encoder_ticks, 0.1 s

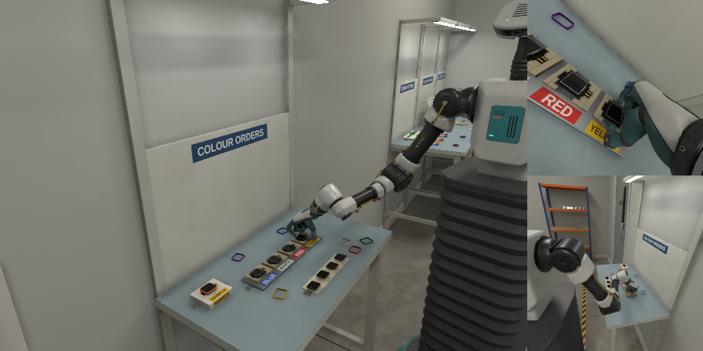R joints 5 27 79 -9 -73 75, 407 -519 12, 0 0 -100, 29 -96 0, 29, tips 16 16 107, 17 77 108, 6 43 74, -10 40 64, -22 40 58. Torso joints 447. Base. Camera 1294 310 694, -61 -72 -33, -76 65 -4
2106,2353,2941,1946,1223,2901,29,16,16,107,17,77,108,6,43,74,-10,40,64,-22,40,58,447,0,0,2048

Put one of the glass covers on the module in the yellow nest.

2105,2355,2948,1949,1218,2901,29,15,16,107,17,76,108,6,43,74,-10,40,66,-21,40,59,447,0,0,2048
